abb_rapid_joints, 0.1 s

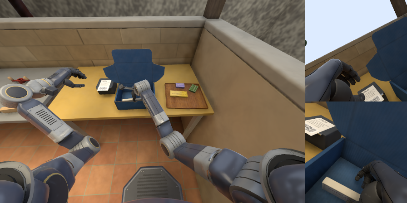R joints -34 45 6 64 -7 -68 28, 598 115 36, -2 27 -96, 100 9 0, 32, tips 15 14 124, 15 79 126, 6 44 74, -10 40 66, -22 39 60. L joints 27 40 17 98 49 -90 -30, 554 352 232, 52 -31 -80, -81 11 -57, 27, tips 15 -26 125, 21 -67 126, 4 -68 125, -12 -68 122, -28 -70 109. Torso joints 505. Base. Head -2 50. Camera 110 -2 581, 64 -3 -77, -4 -100 0
T_ROB_R: MoveAbsJ [-34.0,44.8,6.2,63.8,-6.5,-68.3,28.2], vmax, fine, tool0;
T_ROB_R: g_MoveTo 32.3;
T_ROB_R: Set_thumb [15.0,13.9,124.1];
T_ROB_R: Set_index [14.8,78.8,125.8];
T_ROB_R: Set_middle [6.2,43.5,73.9];
T_ROB_R: Set_ring [-9.8,40.2,66.0];
T_ROB_R: Set_little [-21.6,38.7,59.6];
T_ROB_L: MoveAbsJ [27.2,39.6,17.1,98.5,49.5,-89.6,-29.6], vmax, fine, tool0;
T_ROB_L: g_MoveTo 26.6;
T_ROB_L: Set_thumb [14.9,-25.7,124.8];
T_ROB_L: Set_index [21.0,-67.2,125.9];
T_ROB_L: Set_middle [4.1,-67.5,125.2];
T_ROB_L: Set_ring [-12.5,-67.7,121.7];
T_ROB_L: Set_little [-27.6,-70.2,109.4];
Set_torso [505.2];
Set_base [0.0,0.0,0.0];
Set_head [-2.5,50.4];

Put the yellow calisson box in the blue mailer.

T_ROB_R: MoveAbsJ [-33.4,46.1,6.3,61.8,-6.3,-67.7,27.7], vmax, fine, tool0;
T_ROB_R: Set_thumb [15.1,13.9,124.2];
T_ROB_R: Set_index [15.6,79.5,125.6];
T_ROB_R: Set_middle [6.2,43.9,73.7];
T_ROB_R: Set_ring [-9.9,40.7,65.5];
T_ROB_R: Set_little [-21.3,38.6,59.7];
T_ROB_L: Set_thumb [15.0,-25.8,124.8];
T_ROB_L: Set_index [20.9,-67.2,125.9];
T_ROB_L: Set_middle [4.1,-67.9,125.4];
T_ROB_L: Set_ring [-12.5,-67.6,121.7];
T_ROB_L: Set_little [-27.5,-70.8,109.4];
Set_head [-2.6,50.4];
